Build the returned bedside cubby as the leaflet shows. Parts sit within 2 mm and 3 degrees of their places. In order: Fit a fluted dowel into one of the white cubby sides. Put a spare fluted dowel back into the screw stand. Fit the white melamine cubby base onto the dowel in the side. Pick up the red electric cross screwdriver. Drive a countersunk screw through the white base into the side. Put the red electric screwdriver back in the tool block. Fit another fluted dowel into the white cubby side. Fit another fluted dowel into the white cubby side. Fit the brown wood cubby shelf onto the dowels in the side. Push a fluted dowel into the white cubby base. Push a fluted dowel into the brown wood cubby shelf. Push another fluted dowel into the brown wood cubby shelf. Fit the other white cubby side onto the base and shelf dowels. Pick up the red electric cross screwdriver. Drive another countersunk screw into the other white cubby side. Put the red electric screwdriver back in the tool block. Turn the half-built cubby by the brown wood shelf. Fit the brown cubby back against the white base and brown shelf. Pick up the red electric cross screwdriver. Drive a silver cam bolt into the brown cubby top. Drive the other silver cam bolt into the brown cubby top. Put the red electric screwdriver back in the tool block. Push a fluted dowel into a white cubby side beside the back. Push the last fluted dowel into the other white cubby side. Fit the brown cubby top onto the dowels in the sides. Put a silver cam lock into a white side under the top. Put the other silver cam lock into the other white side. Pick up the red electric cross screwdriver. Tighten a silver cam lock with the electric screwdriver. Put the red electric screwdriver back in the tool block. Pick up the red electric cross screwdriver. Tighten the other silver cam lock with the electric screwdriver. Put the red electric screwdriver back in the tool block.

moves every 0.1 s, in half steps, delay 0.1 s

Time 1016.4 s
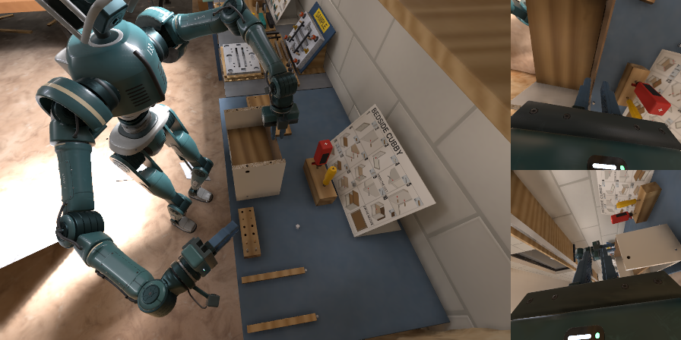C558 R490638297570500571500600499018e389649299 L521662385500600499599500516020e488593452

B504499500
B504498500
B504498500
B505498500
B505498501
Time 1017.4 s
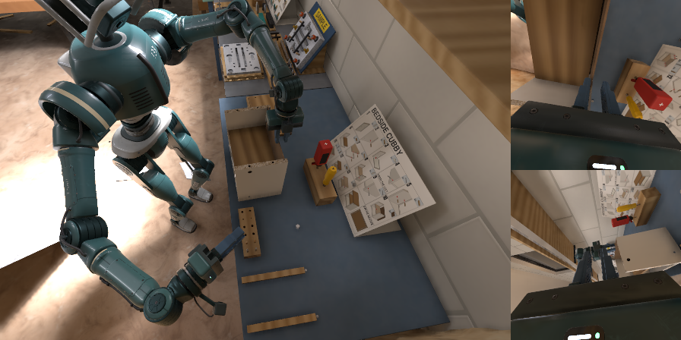C558 R494638293570500571500600499018e393649295 L525662381499600499599501517020e492593448

B505498500
B505498500
B505498500
B505498500
B505498500
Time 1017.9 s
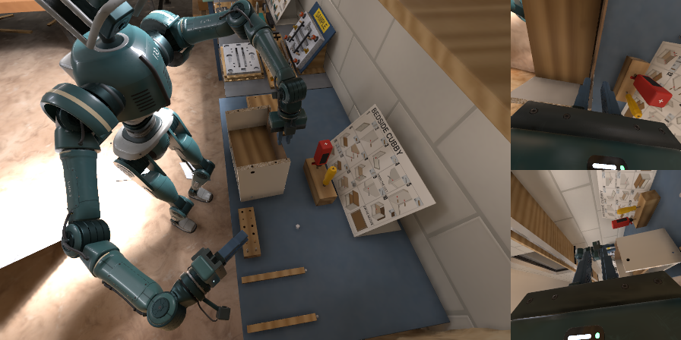C558 R496638291570500571500600499018e395649293 L527662379499600499599501517020e494593446

B504498500
B504498500
B504498500
B504498500
B504499500
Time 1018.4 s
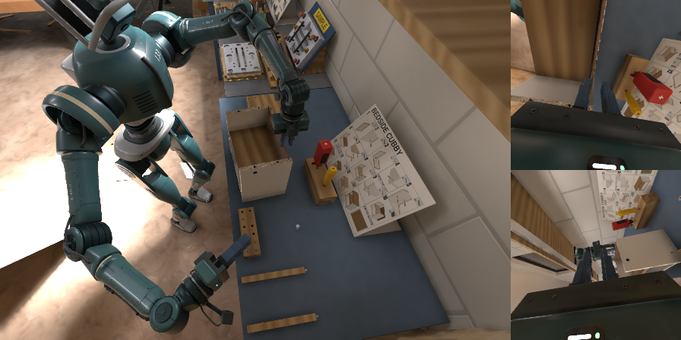C558 R498638290570500571500600499018e397649291 L528662378499600499599501517020e495593444

B504499500
B503499500
B502498501
B502499500
B502499500
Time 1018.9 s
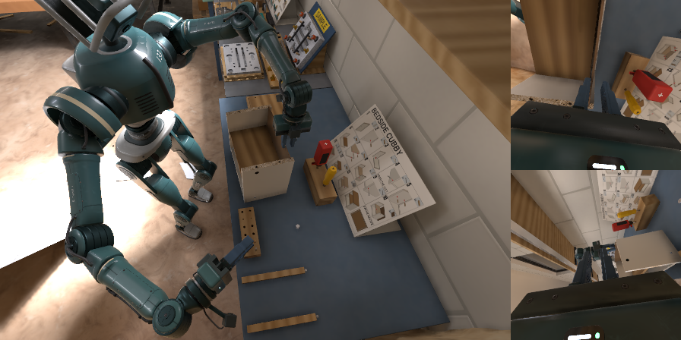C558 R499638289570500571500600499018e398649290 L530662377499600499599501517020e497593443

B502499500
B502499500
hold
hold
hold
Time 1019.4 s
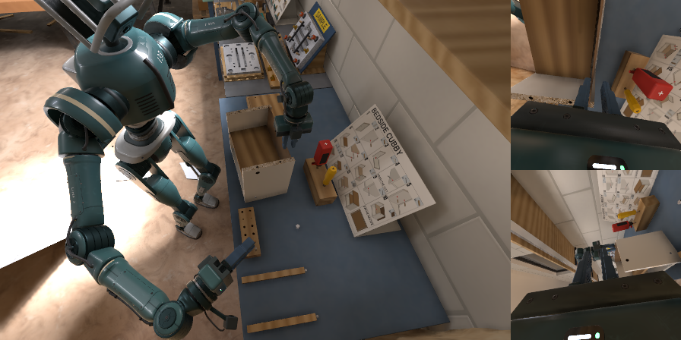C558 R499638288570500571500600499018e399649290 L530662376499600499599501517020e497593443

B504499500
B514494501
B527488501
B534485501
B530487500
B517493500
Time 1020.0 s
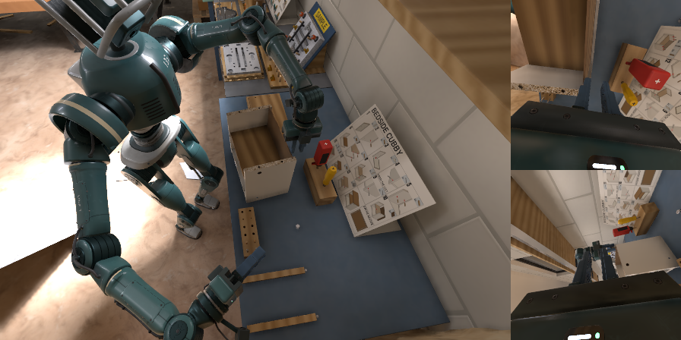C558 R509639279570500571500600500018e409649280 L540662367499600500599501517020e507593433

hold
L495494504499500498500
hold
hold
hold
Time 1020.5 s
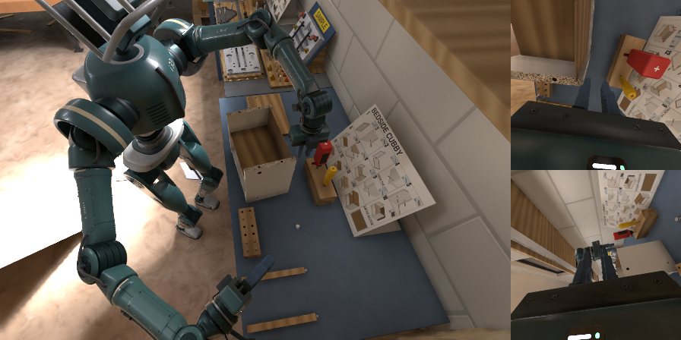C558 R511638278570500571500600499018e410649279 L542662366500600500599500517020e508592432

hold
L503496503500500500540
L512492508500500500540
L529484519500498500540
L549476530500498500540
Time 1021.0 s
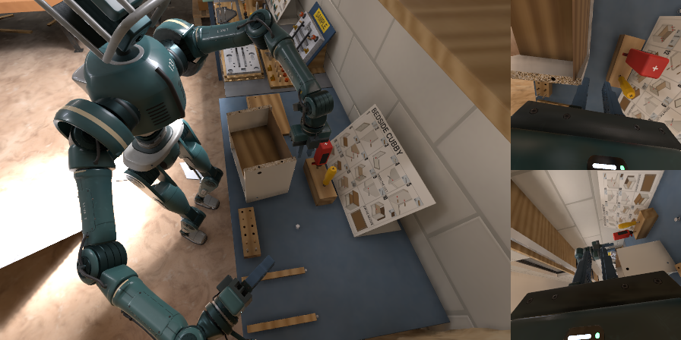C558 R511638278570500571500600499018e410649279 L545660368500600500598500517039e508592433

L566478542
L578484551498498501500
L581494552
L575502548500498500500
L556506534
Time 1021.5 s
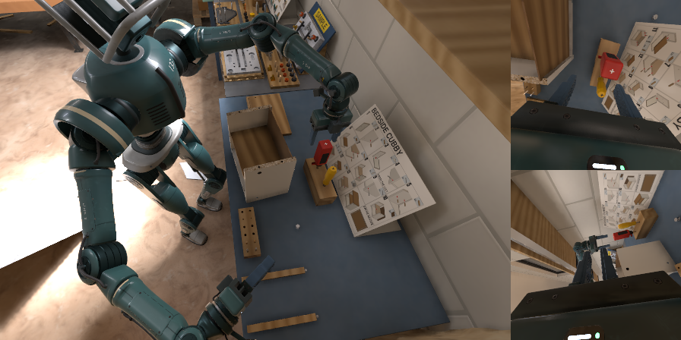C558 R511638278570500571500600499018e410649279 L562657379499600498598501519070e510599433

L534508521502498499500
L516506509
hold
L502500499
hold
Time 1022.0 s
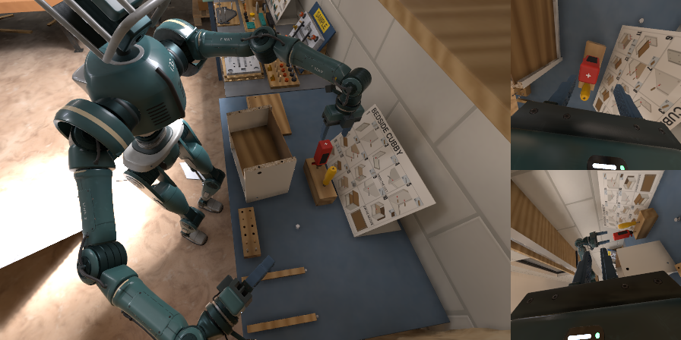C558 R511638278570500571500600499018e410649279 L569658383499600499598501520070e510603430

hold
hold
L497502499
L495506498
L490516497499502498500
L485524495499504496500
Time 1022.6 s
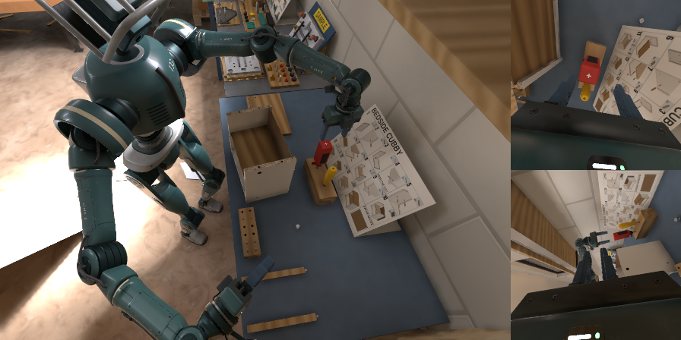C558 R511638278570500571500600499018e410649279 L568659383500600499598501520070e510602432

L485534495
L489542494501502497500
L494552496
L499558498
L502560499
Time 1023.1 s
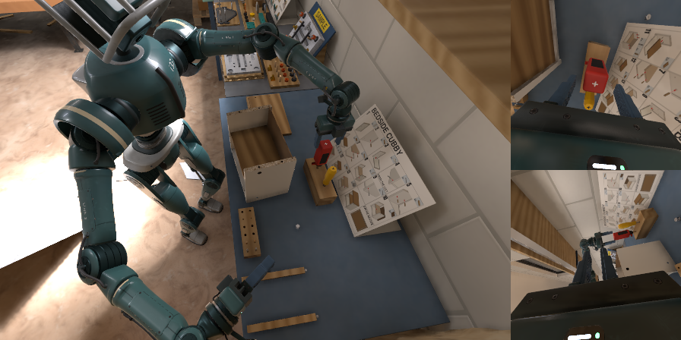C558 R511638278570500571500600499018e410649279 L566670382502600500598498518070e512605435

L502558499
L500552500
L502544499500500500460
L502530499500500500460
L500516500500500500460
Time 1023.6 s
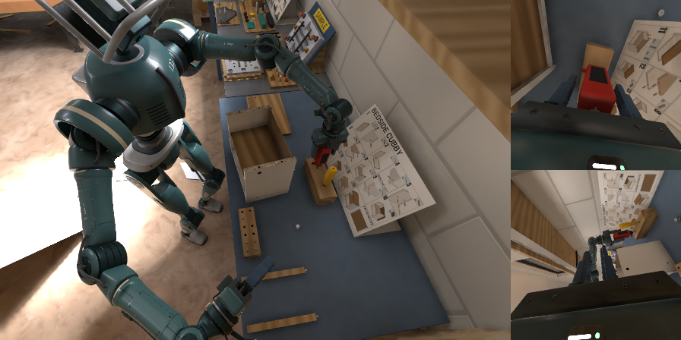C558 R511638278570500571500600499018e410649279 L566684381502600500598499518061e513613433

L500504500499500498464
hold
hold
hold
L503496501
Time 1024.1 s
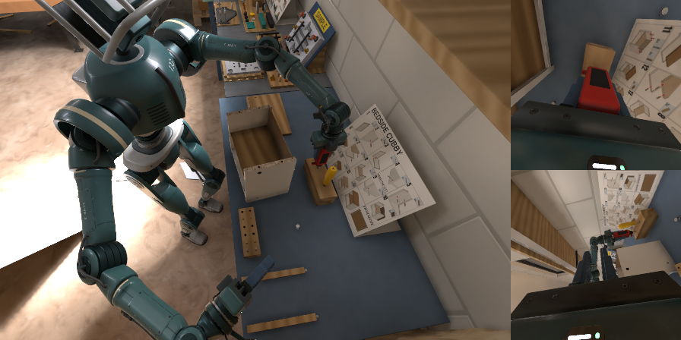C558 R511638278570500571500600499018e410649279 L566685381502600499598498518042e513613434

L500488500
L500470500
L500452500e497468503
L500436500e496462501
L497430499e495460504
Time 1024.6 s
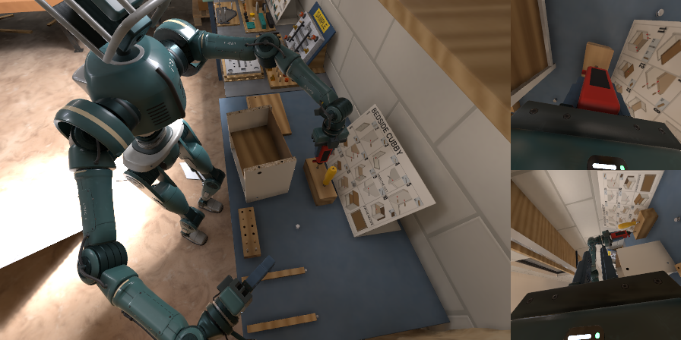C558 R511638278570500571500600499018e410650279 L566678382502600499598498518042e512607435

L497428499e494462502
L496428501e493462503
L491426499500500496500
L484422498502500488500
L477418496503500481500
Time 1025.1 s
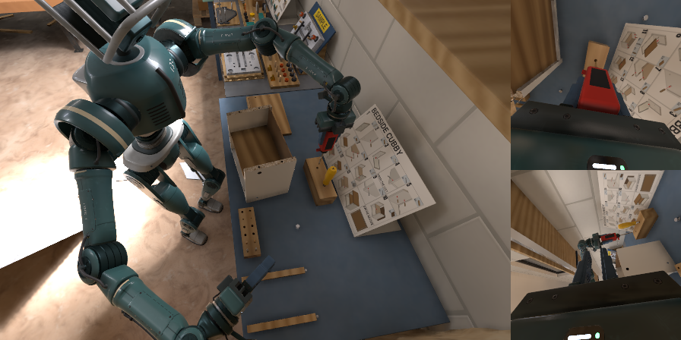C558 R511638278570500571500600499018e410650279 L564657381507600500598493517042e510595437

L473416496504500477500
L470420495503500475500
L468428495504498473500
L464440495505498468500
L459452495506500465500
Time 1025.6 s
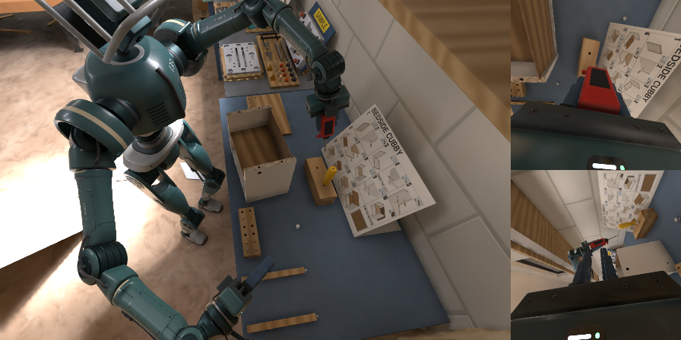C558 R511638278570500571500600499018e410650279 L557638380529596504594471517042e502576444

L457456495506500465500e469452514
L457456494506500465500e468458506
L461458494506500465500
L465464494505500470500
L475474497504500479500
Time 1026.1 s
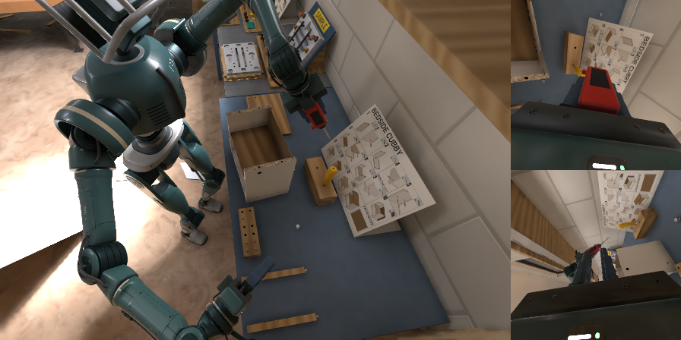C558 R511638278570500571500600499018e410650279 L546627379559581508579441515042e493564445

L487486499502500488500
L496494500500500496500
L497496499501500497500
hold
hold
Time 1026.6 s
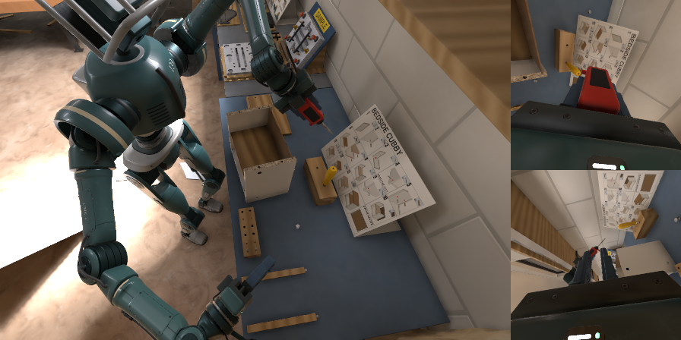C558 R511638278570500571500600499018e410650279 L543624378565575509574434514042e490562444

hold
R498500505498498501500
R493498516495494504500
R484496535487486510500
R475492555480478514500
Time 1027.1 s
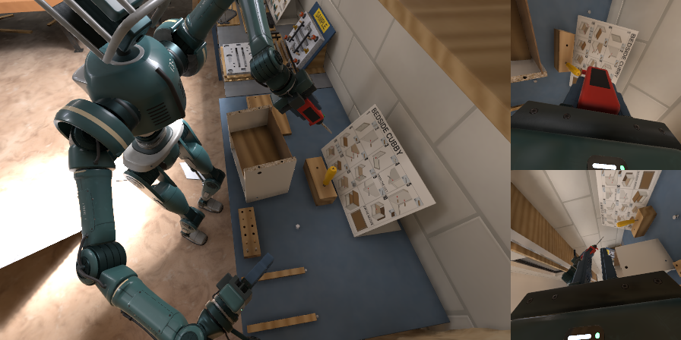C558 R509638281566506575497600494018e409648278 L543624378565575509574434514042e490562444

R465492574473472519500
R458492583467468524500
R447500579463466526500
R442506570462468528500
R436514560459474531500 L500498500
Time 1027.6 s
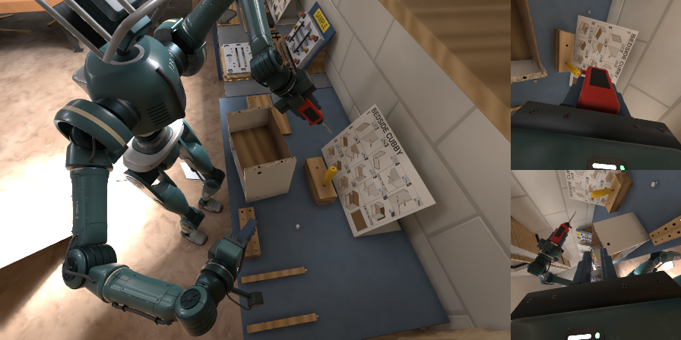C558 R495638304535547581480588457018e408640275 L543624378565575509574434514042e490562444

R431520549456478530500
R428524535456480530500e490466491
R426526525454484531500
R422526514452488530500
R421526506451490528500
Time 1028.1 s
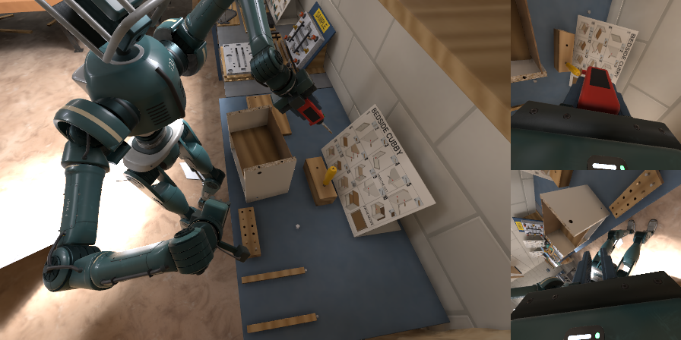C558 R477644311508581558469558424018e405632273 L544624378565575509574434514042e491562444

R421524495451494528500
R422522488450498526500e483464494
R425518485451500522500e474456493
R433514484455500518500e472462494
R452510487468500513500e484474498
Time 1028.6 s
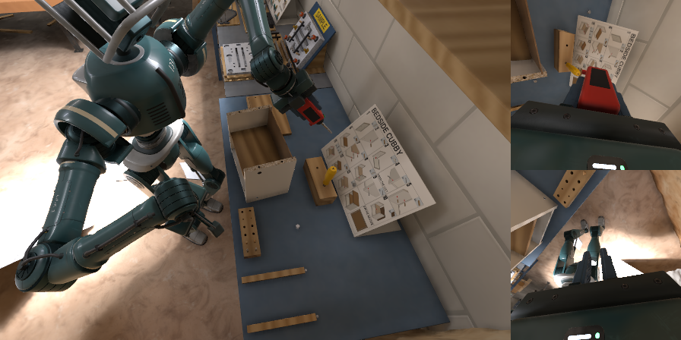C558 R456650308487598513463507407018e399623271 L543624378565575509574434514042e491562444

R468506489480500510500e488486498
R484502493490500506500
R496500500
R499500503500500500500
hold
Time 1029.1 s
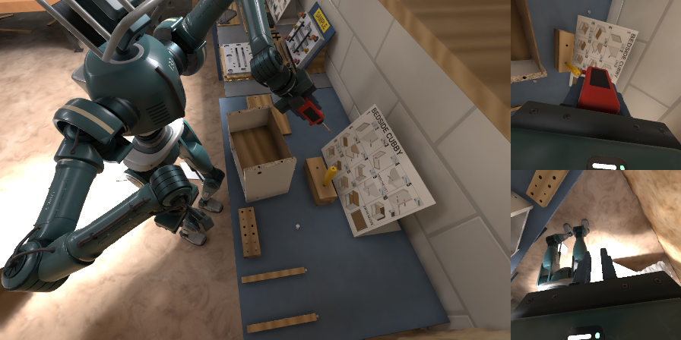C558 R453651307484599506463500407018e398621271 L544624378565575509574434514042e491562444

R500500500
B500497500
B500491500
B501485501
B502480501
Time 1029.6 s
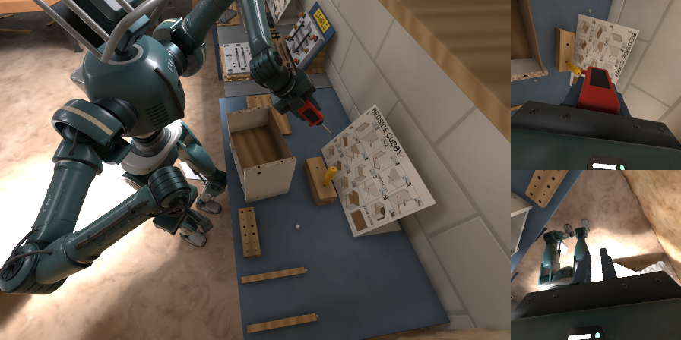C558 R452650304484599506463500407018e397621268 L542624375565575509574434514042e489562441

B502475501
B503470501
B503467501
B503465501
B503465501
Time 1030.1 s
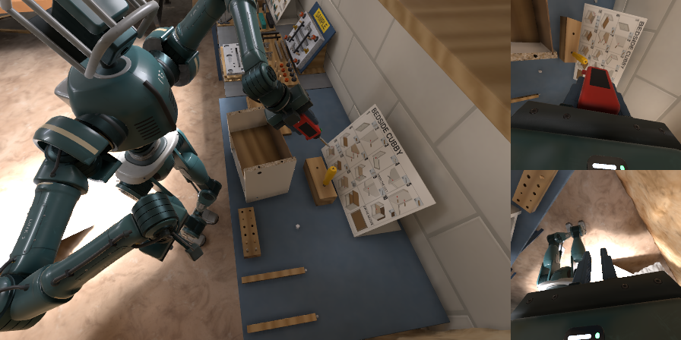C558 R448651288484599506463500407018e393621252 L538624360565575509574434514042e485562426

B503466502
B503467502
B502469501
B502473500
B502478501
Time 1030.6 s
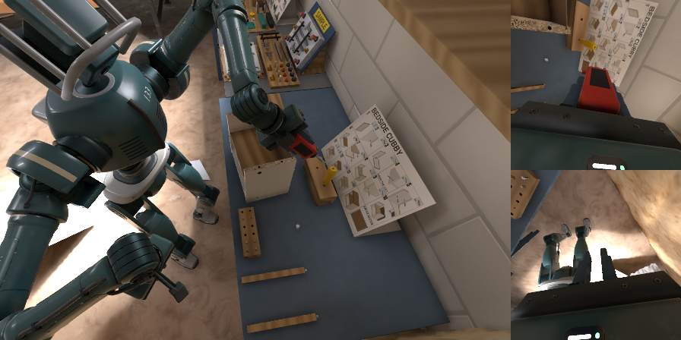C558 R443651270484599506464500407018e389621236 L533624342565575510574434514042e480562409

B502483501
B501489501
hold
hold
hold
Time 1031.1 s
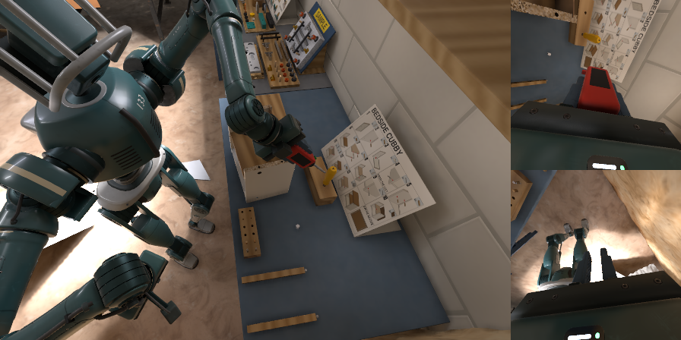C558 R442651267484599506464500407018e388621231 L532624340565575510574434515042e478562404

hold
hold
hold
hold
L497500499500502500500
L496502495503506501500
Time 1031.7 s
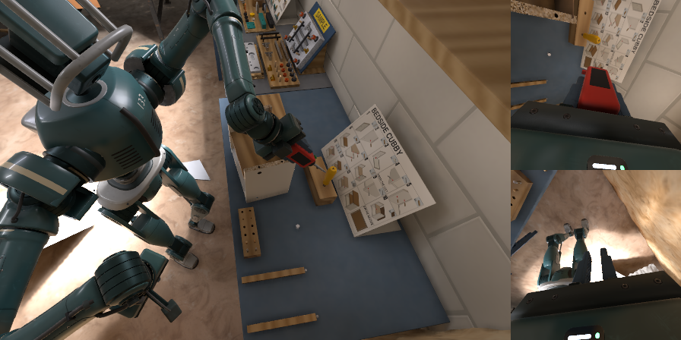C558 R442651267484599506464500407018e388621231 L532624339565576509574434514042e478562405

L491506488505516502500
L486510480509526505500
L479516474512534508500
L477518470514540507500
L477520468514542507500
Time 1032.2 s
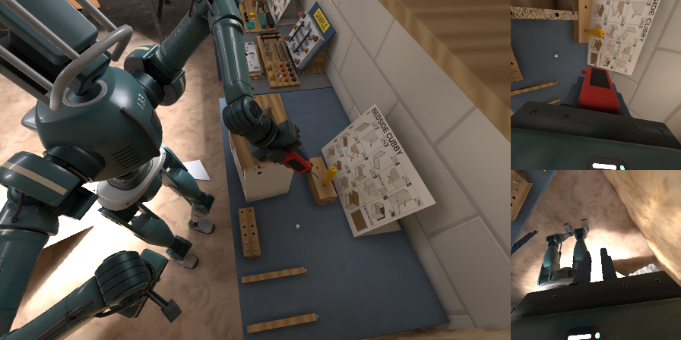C558 R442651267484599506464500407018e388621231 L528628334562579500578439489042e480564405

L475520469514544509500
L474520467514544509500
L472522468516544509500
L472520468516544509500
L472520468514544509500e511514489
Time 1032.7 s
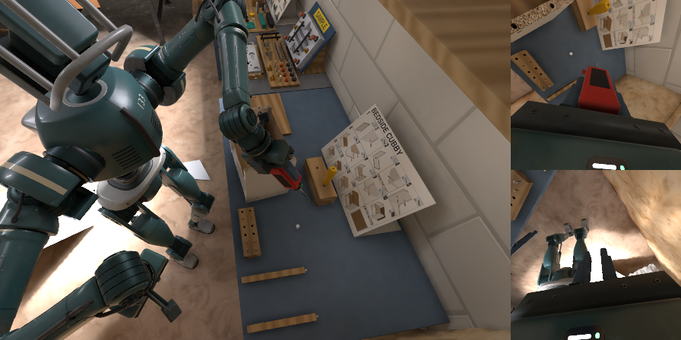C558 R442651267484599506464500407018e388621231 L521634326553584489572449453042e484568404

L472520468514544509500
L473522470514544509500
L475520469514544509500
L473520470514544509500
L471520471514544507500
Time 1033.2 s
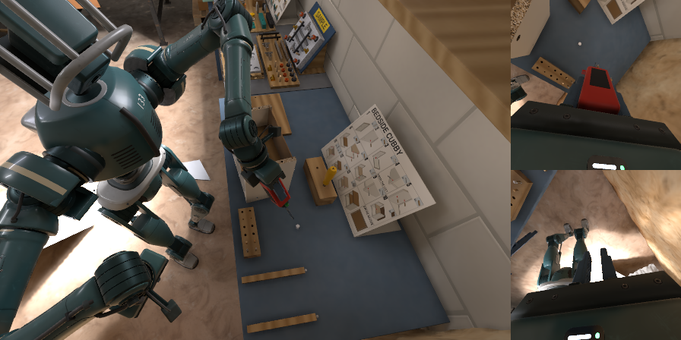C558 R442651267484599506464500407018e388621231 L514640317538591482549464421042e488574400

L472522472514544509500
L474522472516544509500
L474520472516544509500
L472520472514544507500
L472520472514544509500
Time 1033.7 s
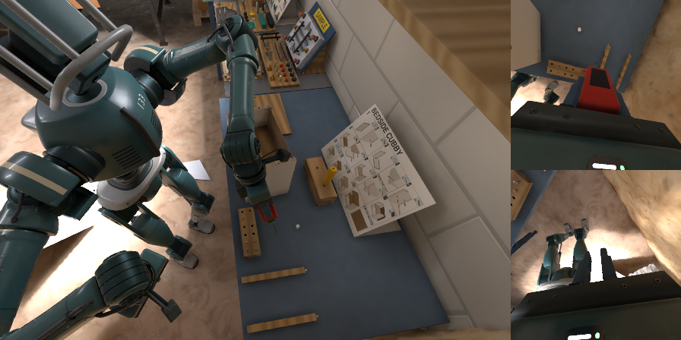C558 R442651267484599506464500407018e388621231 L507646309523596483514479403042e491582393

L472520472514544509500
L472520472514544509500
L473520474514544507500e491524456
L475520475514544507500e488524453
L475522475514542509500
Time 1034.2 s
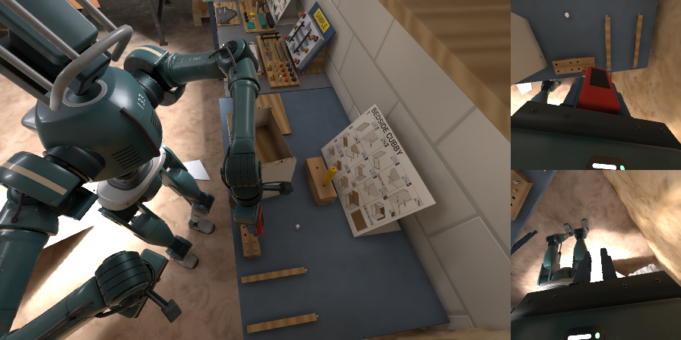C558 R442651267484599506464500407018e388621231 L499652302508599490475492404042e490590381

L476522477514538507500
L482528481510530504500
L489530487506522504500
L494528496503512503500
L497522499
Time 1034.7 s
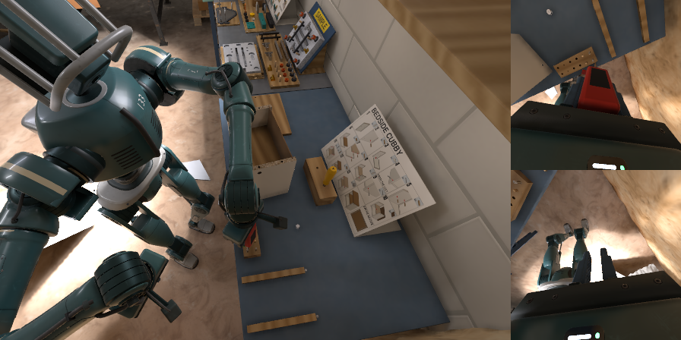C558 R442651267484599506464500407018e388621231 L494661297500600499448499414042e487597373

L500512500
L500504500
hold
L500498500
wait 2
L499500509497500499500
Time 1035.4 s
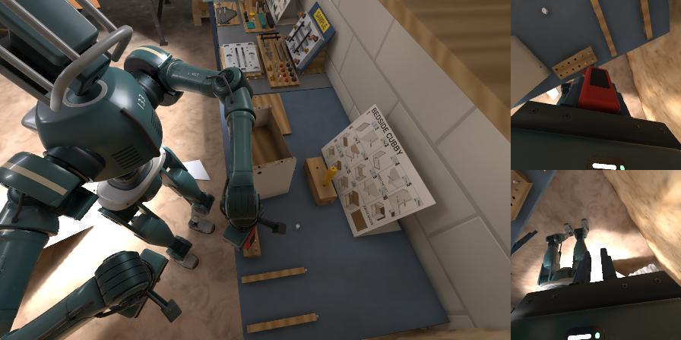C558 R442651267484599506464500407018e388621231 L494663297500600499448499414042e487598373

L496504523490500497500
L495510541481500495500
L492516550476500494500
L491522538481500497500
L494524517489500500500
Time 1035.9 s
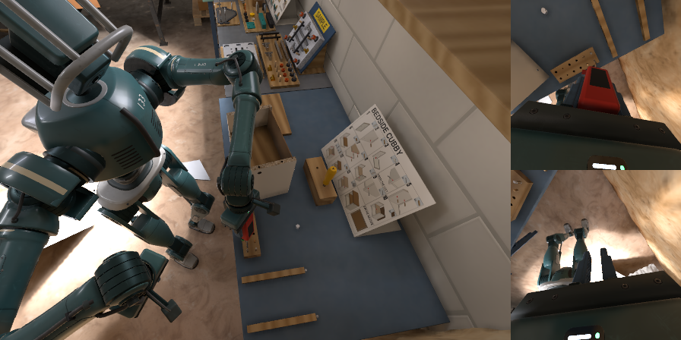C558 R442650267484599506464500407018e388621231 L493666306504598483448488415042e495596389

L498522501
L501516497
hold
hold
L500498500
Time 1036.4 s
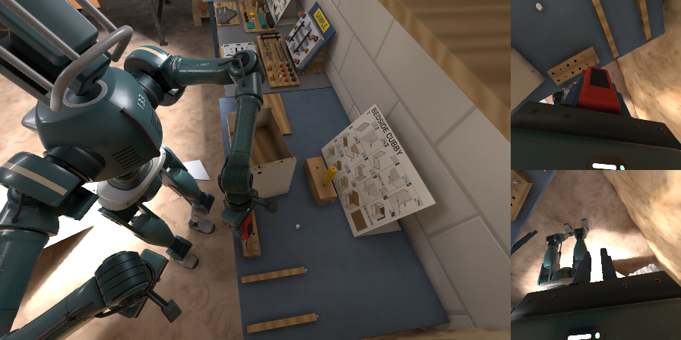C558 R442651267484599506464500407018e388621231 L493670306504598482448486416042e496598390

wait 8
L501498497
hold
hold
hold
L500496500
hold
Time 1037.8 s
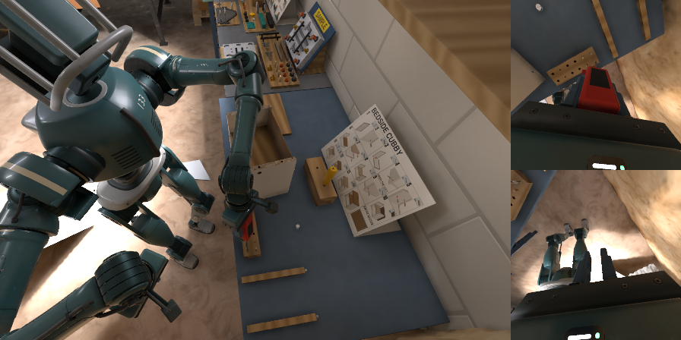C558 R442651267484599506464500407018e388621231 L493670306504598482448486416042e496598389

hold
hold
L500502500
L499506498
L499510498e498498494
L501512497
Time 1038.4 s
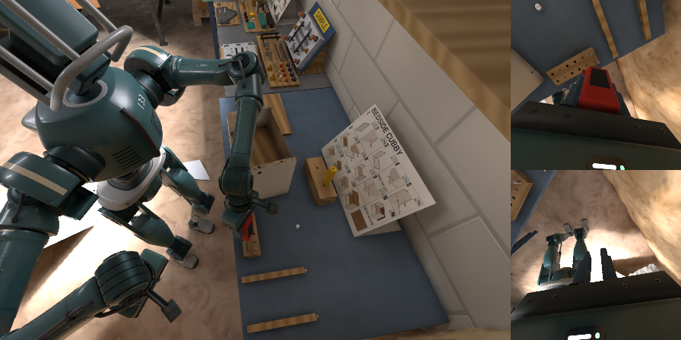C558 R442651267484599506464500407018e388621231 L493671306504598482448486416042e496598389

hold
hold
hold
hold
hold
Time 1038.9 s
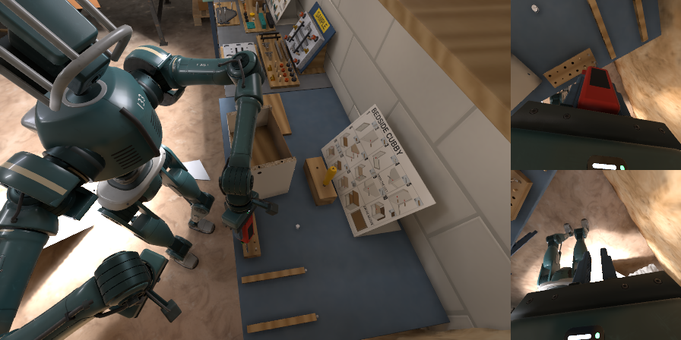C558 R442651267484599506464500407018e388621231 L493672305504598479448484416042e496598389

hold
hold
hold
hold
hold
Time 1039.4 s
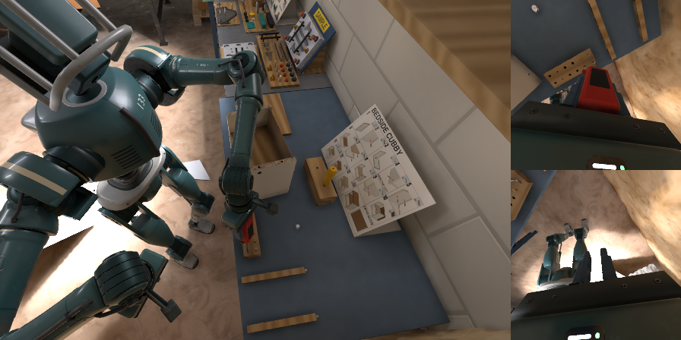C558 R442651267484599506464500407018e388621231 L493672305504598479448484416042e496598389

hold
hold
hold
hold
hold
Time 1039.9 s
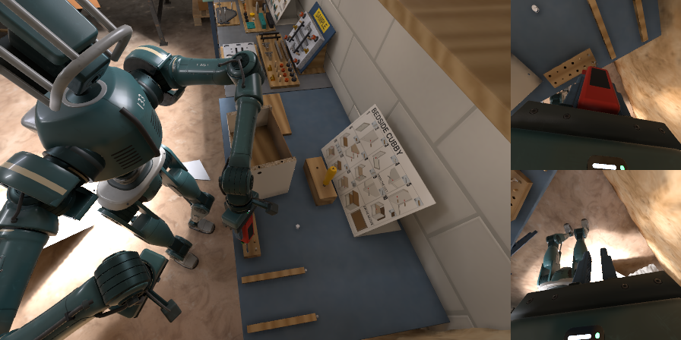C558 R442651267484599506464500407018e388621231 L493672305504598479448484416042e496598389

hold
hold
hold
hold
hold
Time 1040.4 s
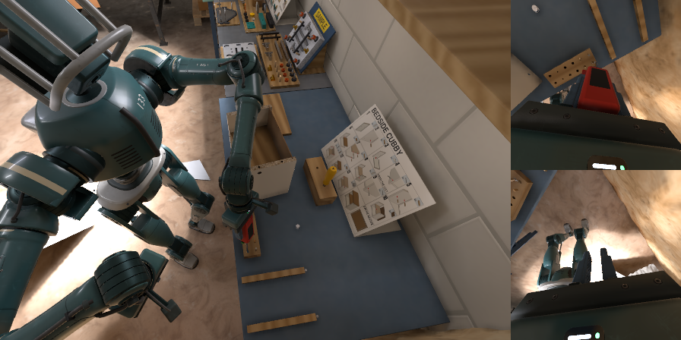C558 R442651267484599506464500407018e388621231 L493672305504598479448485416042e496598389

hold
hold
hold
hold
hold
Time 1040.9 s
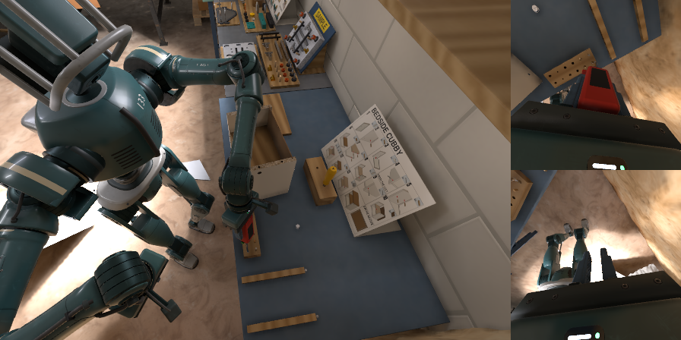C558 R442651267484599506464500407018e388621231 L493672305504598479448485416042e496598389

hold
hold
hold
hold
hold
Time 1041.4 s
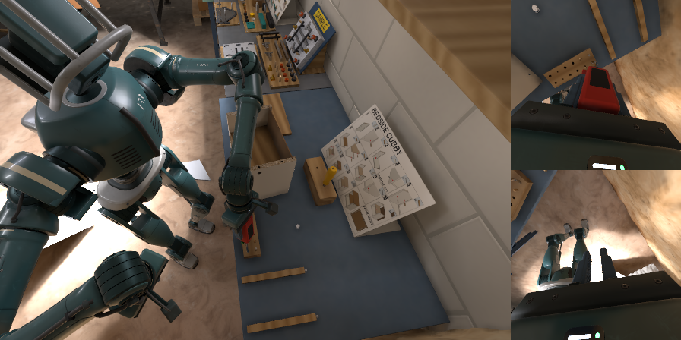C558 R442651267484599506464500407018e388621231 L493672305504598479448485416042e496598389

hold
hold
hold
hold
L498508505
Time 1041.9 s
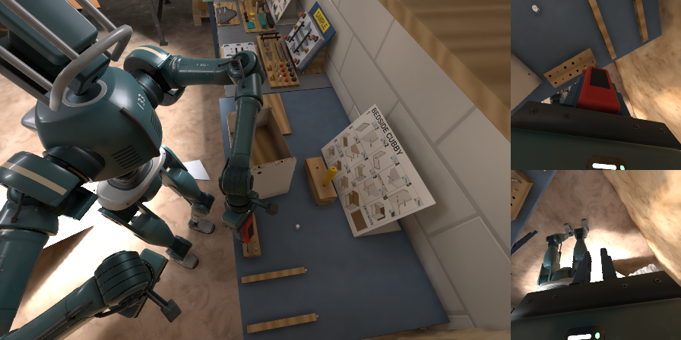C558 R442651267484599506464500407018e388621231 L493672305504598479448485416042e496598389

hold
hold
hold
hold
hold
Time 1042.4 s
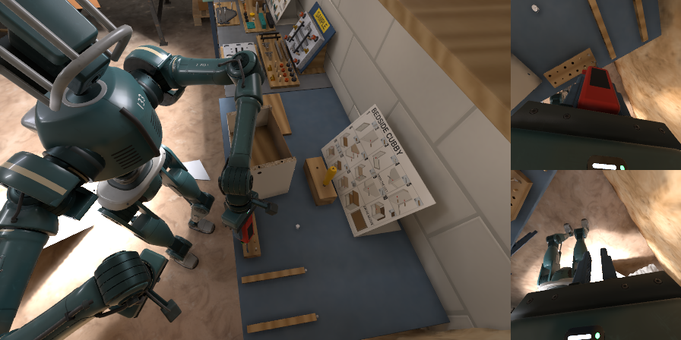C558 R442651267484599506464500407018e388621231 L493672305505598479448485416042e496598389

hold
hold
hold
hold
hold
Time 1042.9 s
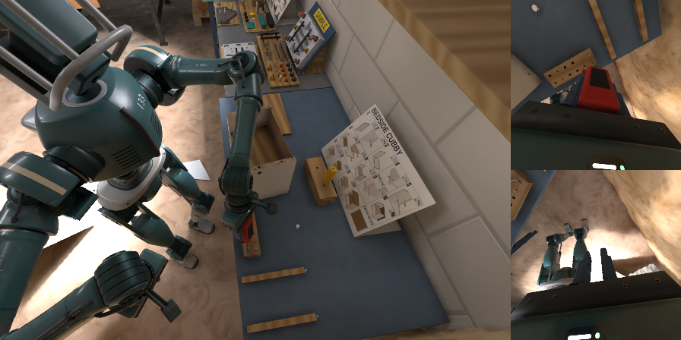C558 R442651267484599506464500407018e388621231 L493672305504598479448485416042e496598389

hold
hold
hold
hold
hold
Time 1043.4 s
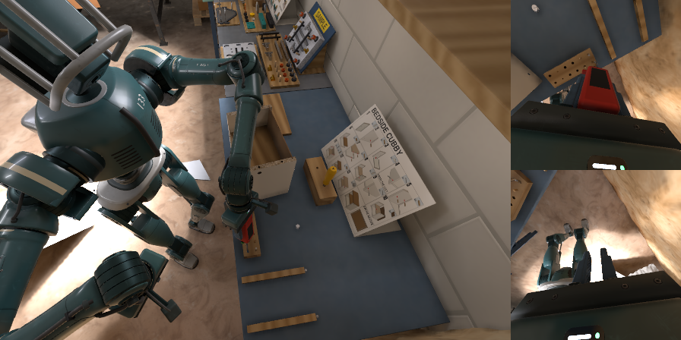C558 R442651267484599506464500407018e388621231 L493672305504598479448485416042e496598389

hold
hold
hold
hold
hold
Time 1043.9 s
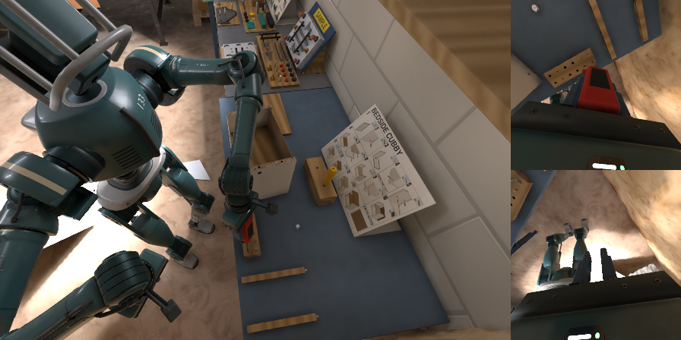C558 R442651267484599506464500407018e388621231 L493672305504598479448485416042e496598389

hold
hold
hold
hold
hold
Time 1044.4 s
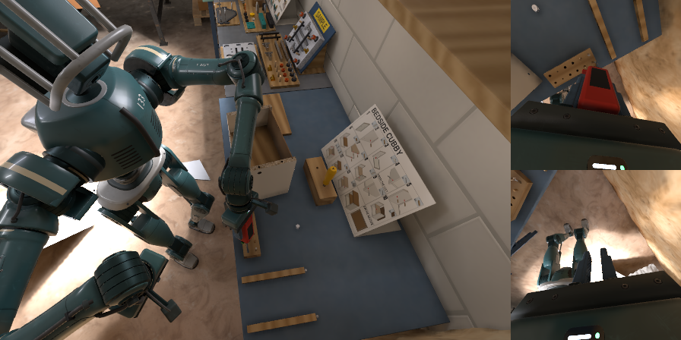C558 R442651267484599506464500407018e388621231 L493672305504598479448485416042e496598389

hold
hold
hold
hold
hold
